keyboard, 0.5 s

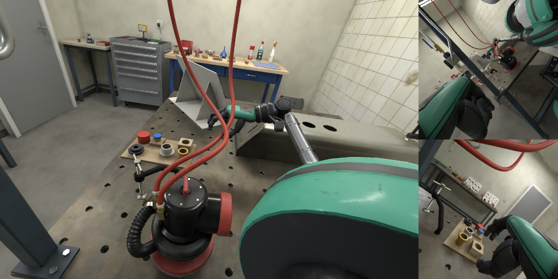R 68 317 537, -54 84 6, -84 -54 10, 47, tips 15 16 124, 24 78 125, 6 78 126, -10 40 66, -21 39 59. L -418 226 -150, 23 91 35, -51 42 -75, 0, tips 21 -44 80, 17 -47 124, 6 -44 74, -10 -40 66, -22 -38 60. Base. Head -50 28. Camera 444, 6 55 83, 99 -11 0

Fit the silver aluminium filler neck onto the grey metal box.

R> a110 f29 w4 q12 l10 z5
